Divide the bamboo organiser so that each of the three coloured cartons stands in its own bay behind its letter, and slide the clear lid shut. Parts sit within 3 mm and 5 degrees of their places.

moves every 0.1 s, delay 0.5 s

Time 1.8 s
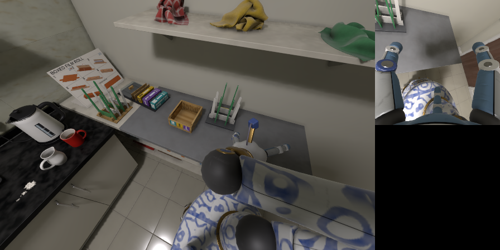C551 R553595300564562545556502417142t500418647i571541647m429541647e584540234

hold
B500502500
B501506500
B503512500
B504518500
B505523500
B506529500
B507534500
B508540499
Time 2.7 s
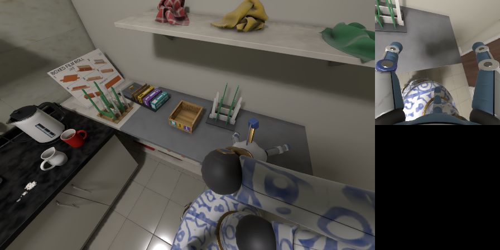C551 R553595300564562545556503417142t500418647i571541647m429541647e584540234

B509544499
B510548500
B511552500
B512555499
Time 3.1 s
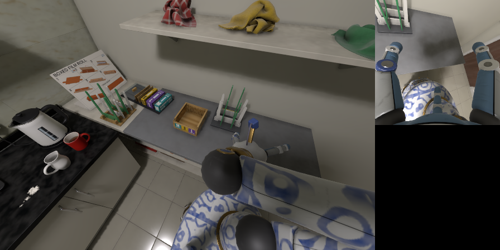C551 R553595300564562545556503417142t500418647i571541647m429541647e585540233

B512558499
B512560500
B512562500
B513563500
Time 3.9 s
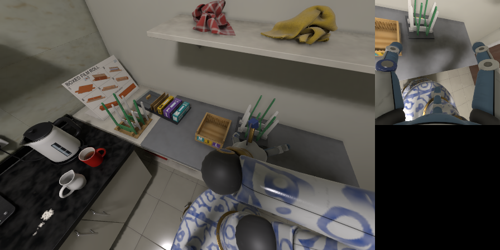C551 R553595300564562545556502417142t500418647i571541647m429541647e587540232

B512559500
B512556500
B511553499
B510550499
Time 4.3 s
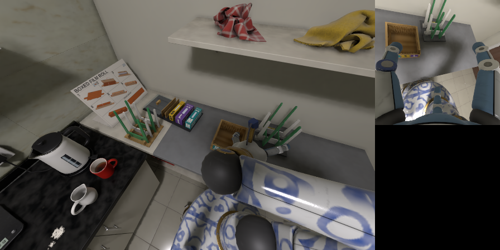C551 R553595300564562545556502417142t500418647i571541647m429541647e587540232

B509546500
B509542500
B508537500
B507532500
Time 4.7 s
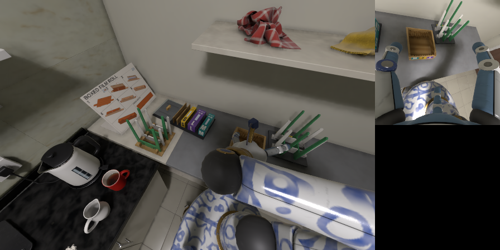C551 R553595300564562545556502417142t500418647i571541647m429541647e586540232

B505526500
B504521499
B503515499
B502509500
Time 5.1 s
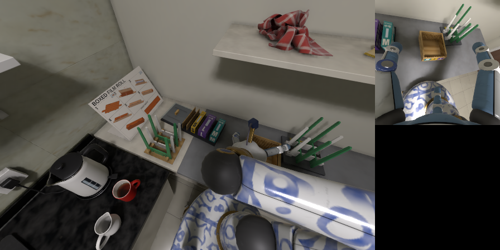C551 R553595300564562545556502417142t500418647i571541647m429541647e586540233

hold
hold
hold
hold
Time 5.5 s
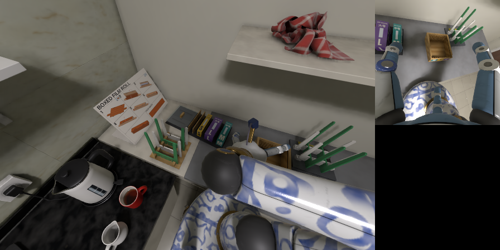C551 R553595300564562545556502417142t500418647i571541647m429541647e585540233

R499501500501502502500
R499502500503504504500
R498503501505507506500
R496504501507509508500
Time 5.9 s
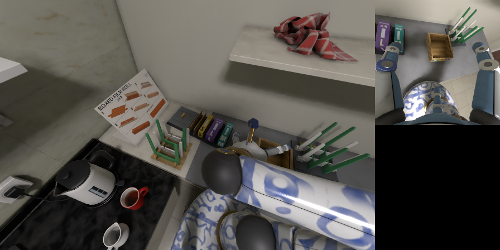C551 R553595300564562545556502417142t500418647i571541647m429541647e584540234

R495505501508512510500
R494506501510515513500
R493507502512518515500
R493508503513520517500
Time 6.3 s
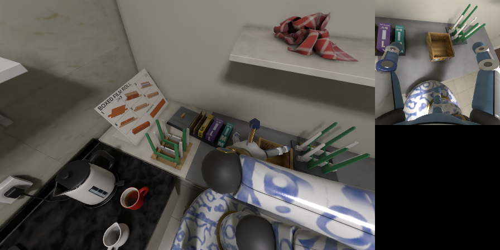C551 R553595300563563544553507415142t500418647i571541647m429541647e584540234

R492509503515523518500
R490510504516527520500
R489510505517530521500
R488511507518533522500
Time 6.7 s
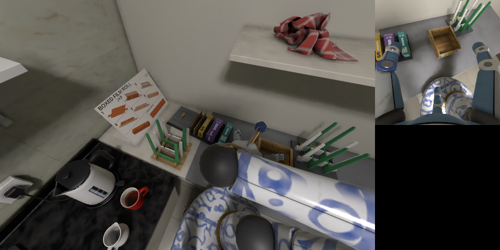C551 R551598300561568541533526409142t500418647i571541647m429541647e581539232

R487511508519536524500
R487511509519539525500
R487511511520541525500
R486511513520544525500
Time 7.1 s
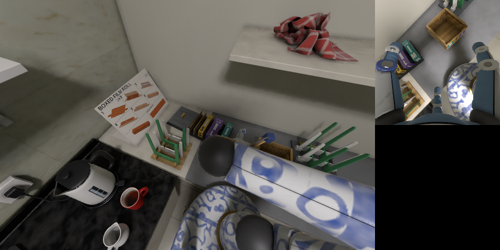C551 R546602302555575536489549414142t500418647i571541647m429541647e576537230

R486510515519547526500
R487509518519549527500
R488509520518551527500
R488508522517552527500
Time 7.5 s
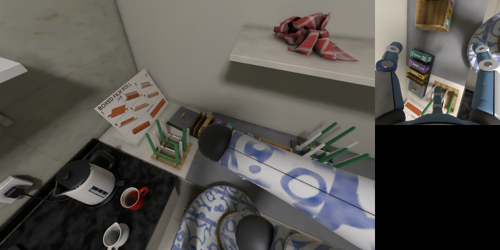C551 R541607305545584530432555451142t500418647i571541647m429541647e568535229

R489507524517553526500
R492506525516554526500
R494505527515554527500
R496503529514554528500
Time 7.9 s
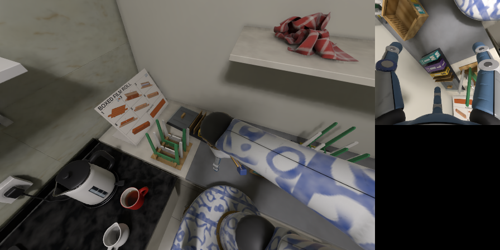C551 R534612312532591528406526523142t500418647i571541647m429541647e560533230

R498502529512554527500
R501501530511553527500
R504501530511551526500
R506500530510549526500
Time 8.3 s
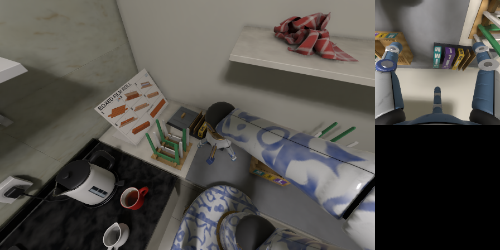C551 R530615322519594529450484585142t500418647i571541647m429541647e553531234

R508499529509547525500
R510498528509544525500
R511497526508541524500
R512497524507538522500
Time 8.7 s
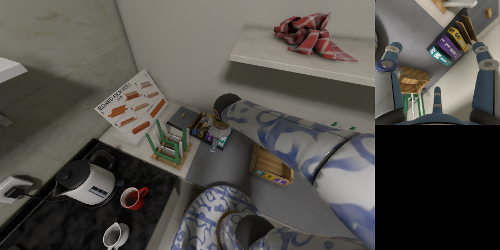C551 R529616335507593535534465587142t500418647i571541647m429541647e548530239

R513498522507535520500
R513497520506532519500
R513497517506528517500
R512498515505524515500
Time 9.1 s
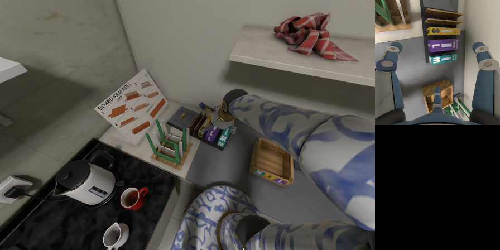C551 R532616348500590544590481539142t500418647i571541647m429541647e546530245

R511498512504520513500
R509498510503516511500
R507498508503512508500
R505499505502508505500
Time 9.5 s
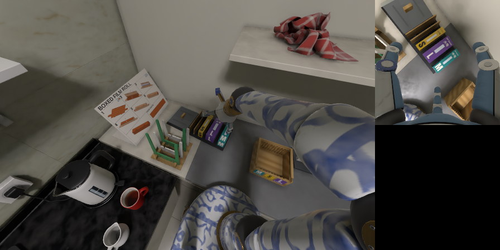C551 R537615357498585552599509489142t500418647i571541647m429541647e545530249

R503499502501505502500
hold
hold
R500500500
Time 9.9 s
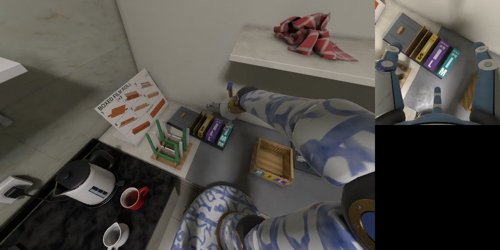C551 R541614363498582557589527464142t500418647i571541647m429541647e545530252

hold
R500502501499500500500t500504500i497498500m503498500
R501509504494500500500t500509500i492495500m508495500
R501517508489500500500t500512500i490494500m510494500
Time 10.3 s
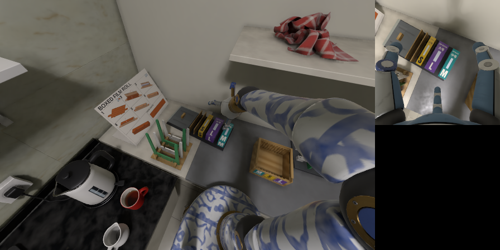C551 R542614364499582558586530459142t500418647i571541647m429541647e545530253

R501524511485499500500t500510500i491495500m509495500
R501527512484499500500t500507500i491495500m509495500
R501529512483500500500t500506500i491495500m509495500e502513545
R501531512483500499500t500505500i491495500m509495500
R502534512484500499500t500506500i491495500m509495500
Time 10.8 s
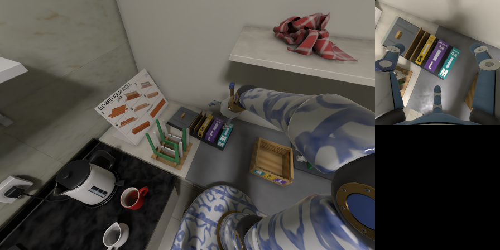C551 R542616365499585553586528457134t500425647i565537647m435537647e545530255

R501536511484500500500t500507500i491495500m509495500
R501536511484500500500t500508500i497498500m503498500
R501534510486499500500t500508500i498499500m502499500
R501525507490499500500t500499500i495497500m505497500
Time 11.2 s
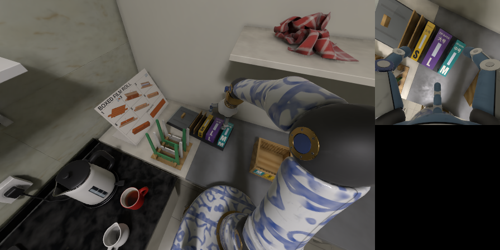C551 R543628369499595531586517452110t500435647i554531647m446531647e545534272

R501515504494500500500i500500499m500500499
R500506502t500501500
Rt500504500i498499500m502499500
Rt500501499i501501500m499501500
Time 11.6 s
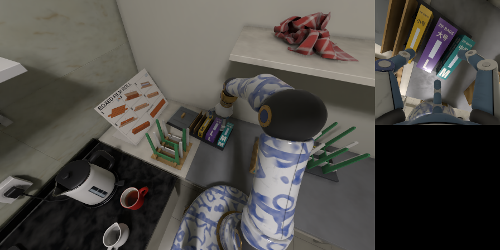C551 R543643373500600508586504450092t500444647i546526647m454526647e545544292

Rt500502499
Rt500502500
hold
hold
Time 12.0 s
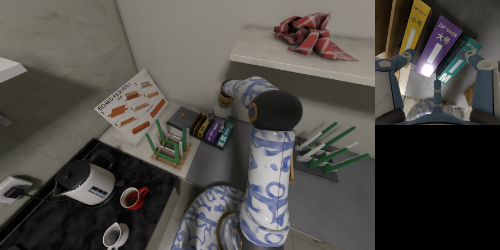C551 R543649375500600500587500450091t500444647i545526646m455526646e545551301

hold
R501509500
R502518499
R502522499
R501520499
R500517499
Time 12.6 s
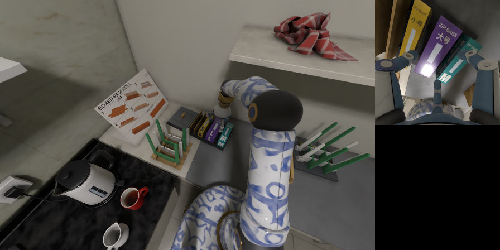C551 R543649375500600500587500450089t500448647i545526646m455526646e545550301

R500513499
R500507500
R500502500
hold
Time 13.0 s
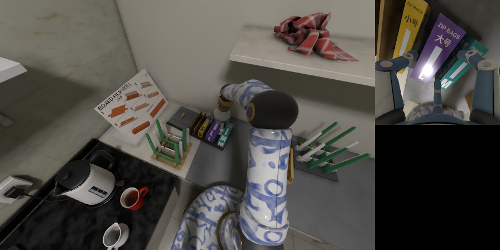C551 R544656374500600500587500450089t500448647i545526646m455526646e545552303

Rt500502500i497498500m503498500
Rt500505500i496497500m504497500
Ri496497500m504497500
Rt500505500i496497500m504497500
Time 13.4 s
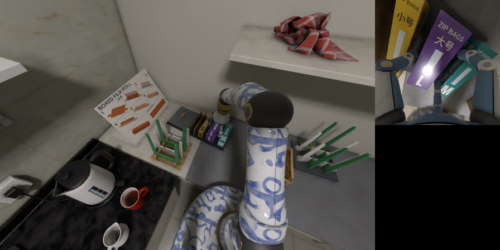C551 R544661374500600500587500450089t500448647i545526646m455526646e545554305

Rt500499500i496498500m504498500
Ri496498500m504498500
Ri496498500m504498500
Ri496498500m504498500
Ri496497500m504498500
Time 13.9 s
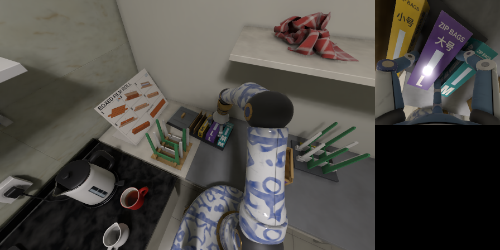C551 R544661374500600500587500450081t500452647i542524646m458524646e545554305

Ri496497500m504497500
Ri496497500m504497500
Ri501500500m504497500
Ri501501500m504497500
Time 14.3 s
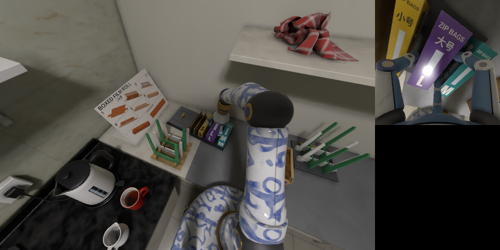C551 R544661374500600500587500450075t500450647i538522647m462522647e545554305

Ri499499500m501499500
R500500500t500505500i494496499m504497499
Rt500509499i489494498m508495498
Rt500511499i488493497m511493497
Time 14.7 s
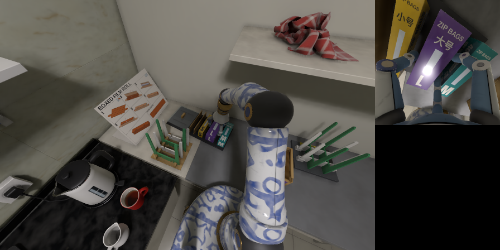C551 R544661374500600500587500450070t500450647i534520647m466520647e545554305

Ri492494497m509493497
Rt500513498i494492498m508492497
Ri496492499m505492498
Rt500511498
hold
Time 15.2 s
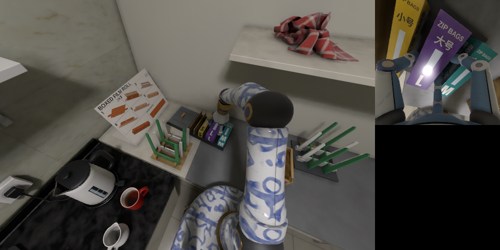C551 R544661374500600500587500450064t500451647i530519646m470519646e545554305

Ri497491498m504490498
R500498500
R500488500
R500476500t500512499i498492498m503491498
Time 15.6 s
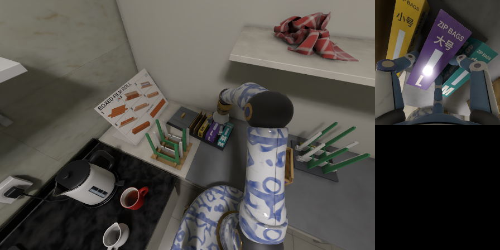C551 R544661374500600500587500450059t500452647i527518646m473518646e545554305

R500465500
R502461498
R509466491i499493499m502491499
R518477482
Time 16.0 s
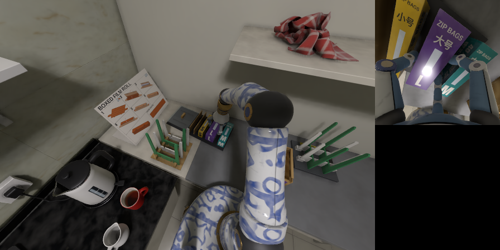C551 R544660374500600500587500450059t500450646i527517646m473517646e545554305

R528490472499499500500
R535498466
R538500463500499500500
R539498464500499500500
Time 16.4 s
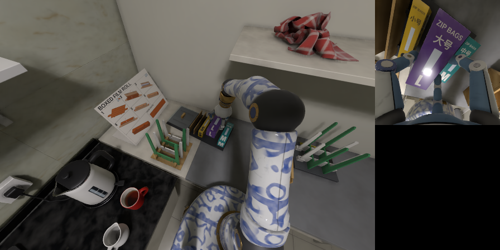C551 R544646374500600501587500450060t500450647i527516646m473516646e545550300

R540496465499498500500
R541494466499498500500
R542491468500498500500
R543489470500498499500
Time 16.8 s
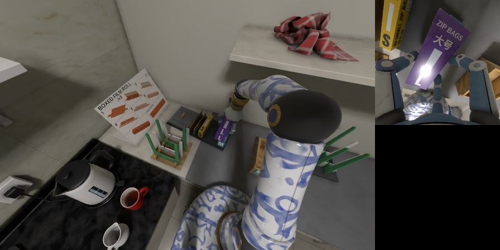C551 R557643362500600500587500451060t500450647i527516646m473516646e548543291

R543488471
R544489472499499500500
R545492473499499500500
R545495474
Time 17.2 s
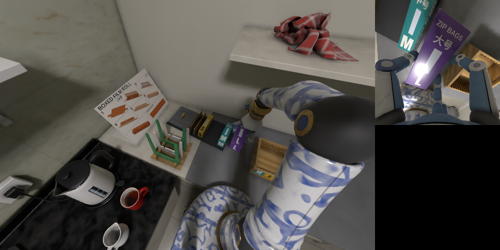C551 R574641347500600501588501453060t500450647i527516646m473516646e553538280

R544500475500499499500
R541504476500498499500
R530505482
R519504489
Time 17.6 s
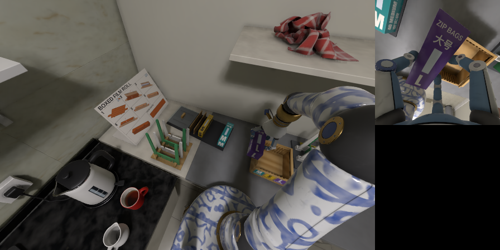C551 R593636335499600501589501455060t500450647i527516646m473516646e557535273

R509502495499500500500
hold
hold
hold
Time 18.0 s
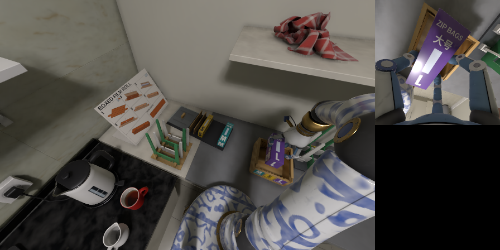C551 R611637325500600501590500457060t500450647i527516646m473516646e562536271

hold
R500500499497500493500
R500501498495500487500
R499501497493499484500
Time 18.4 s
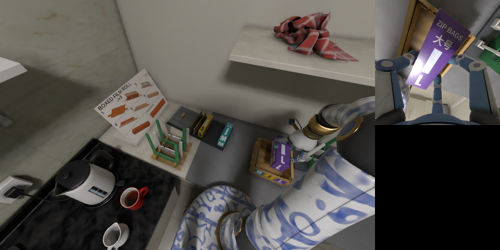C551 R614638323500600500590500457060t500450647i527516646m473516646e564536272

R500501497493499484500
R500502498493499484500
R498504498493500484500
R496509500492500484500
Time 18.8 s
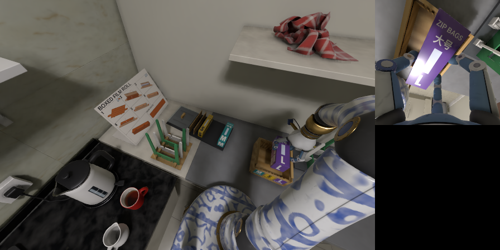C551 R614638323506600497590493457060t500450647i527516646m473516646e563536272

R494514502492500485500e493506519
R495521503494499487500e496508523
R497525501496499491500
R499525500498500495500
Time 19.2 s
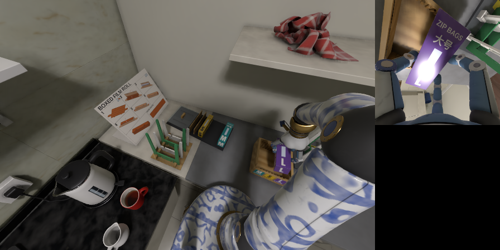C551 R615639321530595488586468460060t500450647i527516646m473516646e557535273

R501521499
R501515499
R501511499
R500506499
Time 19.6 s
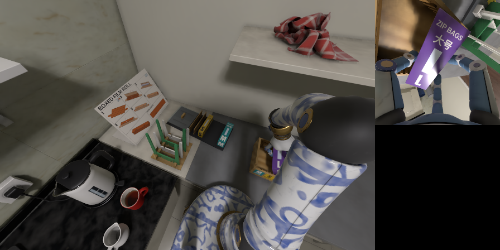C551 R614646322548585480577448465060t500450647i527516646m473516646e554538280

hold
hold
hold
R501501500
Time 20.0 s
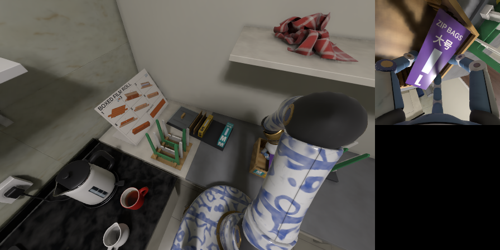C551 R615655322551583478576445465060t500450647i527516646m473516646e554542288

R501503499t500510499i499496499m503495498
Rt500503500i500498500m501498500
R500501499t500499500i501500500m499500500
Rt500498500i501500500m498500500
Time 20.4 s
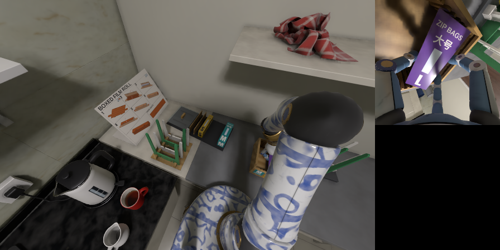C551 R615656321551583478576445465060t500450647i527516646m473516646e554542289

Rt500498500i502500500m497500500
Rt500498500i502501500m497500500
Rt500495500i507503500m492503500
Rt500494500i514507500m485507500
Rt500497500m486508500
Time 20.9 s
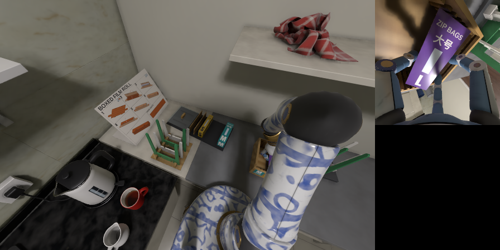C551 R615657321551584478576445465062t500448647i528517646m473517646e555543289

Rt500501500m491505500
R500499500t500503500i504502500
R500496500t500504500
R500492500t500504500
